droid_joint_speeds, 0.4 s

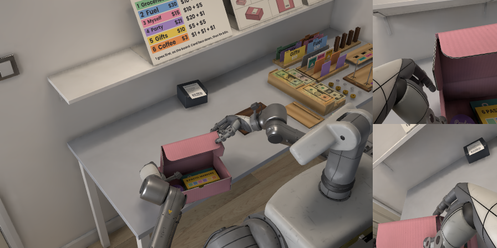R joints 24 39 -28 122 43 -55 97, 628 -100 206, 7 91 -41, 95 -19 -25, 25, tips 14 22 134, 16 81 136, 7 47 75, -11 44 67. L joints 21 32 -34 115 15 -58 62, 643 125 99, 22 -46 -86, -97 -4 -22, 33, tips 13 -18 134, 16 -87 135, 7 -47 80, -11 -43 71. Torso joints 704. Base. Camera -291 568 1198, 66 -40 -63, -53 -85 -3

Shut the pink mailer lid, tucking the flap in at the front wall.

[0.01, 0.00, 0.00, -0.01, 0.01, 0.00, 0.00, 0.76, 0.000, -0.002, 0.000, 0.000, 0.000, 0.000, 0.000, 0.000, 0.002, 0.000, 0.001, 0.003, 0.12, 0.17, -0.09, -0.04, 0.36, 0.17, -0.26, 0.64, 0.000, 0.003, 0.000, 0.000, 0.000, 0.000, 0.000, 0.000, 0.000, 0.000, 0.000, 0.000, -0.002, 0.000, 0.000, 0.000]
